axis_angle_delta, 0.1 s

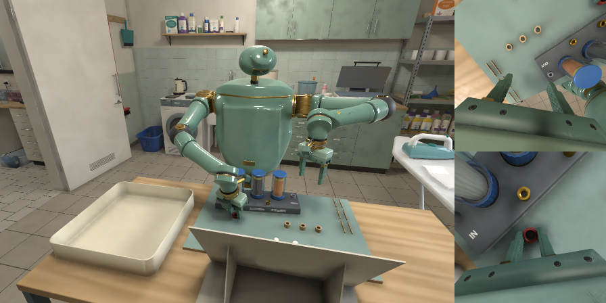R 470 -9 887, -28 12 -95, 42 91 -1, 28. L 400 259 1047, 1 1 -100, -66 -75 -1, 70. Base. Camera 1211 116 1479, -90 -19 -40, -21 98 0

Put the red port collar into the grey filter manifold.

right position: 0.0 0.0 0.4; rotation: 0.32 -0.94 0.09 0.1; gripper: 2.4
base: 0.0 0.0 0.0
